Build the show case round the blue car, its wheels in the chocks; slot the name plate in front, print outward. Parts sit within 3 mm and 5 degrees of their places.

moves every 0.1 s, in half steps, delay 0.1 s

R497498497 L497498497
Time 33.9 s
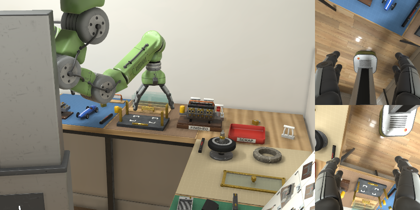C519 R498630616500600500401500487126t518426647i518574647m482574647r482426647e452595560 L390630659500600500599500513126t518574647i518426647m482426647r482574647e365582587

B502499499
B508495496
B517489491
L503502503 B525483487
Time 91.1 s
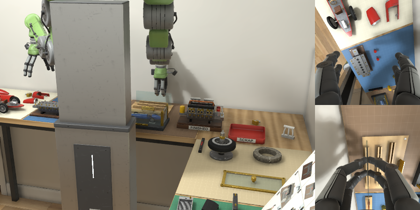C519 R506663758500600500476500403000t518494646i518506646m482506646r482494646e504592680 L346630746500600500558500581126t518574647i518426647m482426647r482574647e381583679

R502454497
R501424498
R499404493
R498398476
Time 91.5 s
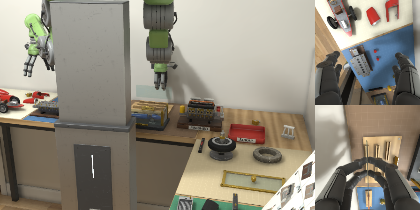C519 R506652758500600501476501403000t518494645i518506646m482506646r482494646e504590680 L346630746501600500558500581126t518574647i518426647m482426647r482574647e381583679

R493410450
R488442420
R483472396
R480494384
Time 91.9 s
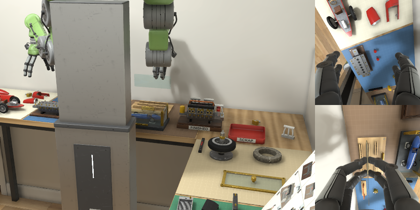C519 R504636746500600501476501403000t518494645i518506646m482506646r482494646e504589672 L346630746501600500558500581126t518574647i518426647m482426647r482574647e381583679

R480500384
R482502385
R481502386
R484504394
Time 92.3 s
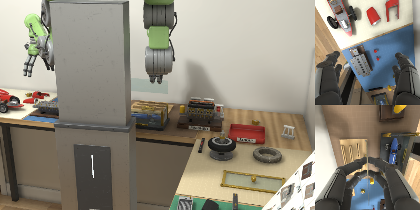C519 R499636722500600502476502403000t518494645i518506646m482506646r482494646e502595650 L346630745501600500558500581126t518574647i518426647m482426647r482574647e381583679

R486504407
R491508438
R496514466e501494470 Le499502502
R501518487
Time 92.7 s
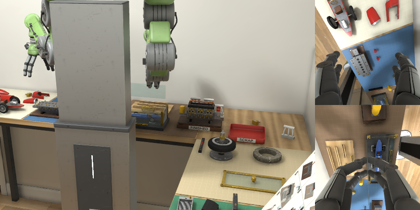C519 R497637706500600501476501403000t518494645i518506646m482506646r482494646e502597633 L346629745501600500558500581126t518574647i518426647m482426647r482574647e381583679

R500516496
R501510498
hold
R502500497
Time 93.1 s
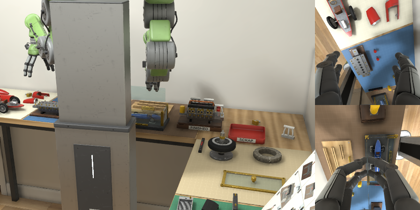C519 R496640706500600500476500403000t518494645i518506646m482506646r482494646e502597631 L346630746501600500558500581126t518574647i518426647m482426647r482574647e381583679

hold
hold
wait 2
R504500497
R506502497499500502500
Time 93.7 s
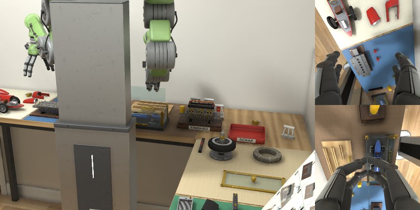C519 R496640705500600500476500403000t518494645i518506646m482506646r482494646e502598631 L346630746500600500558500581126t518574647i518426647m482426647r482574647e381583679

R507504495
R507506495497500501500
R506508497
R505510498
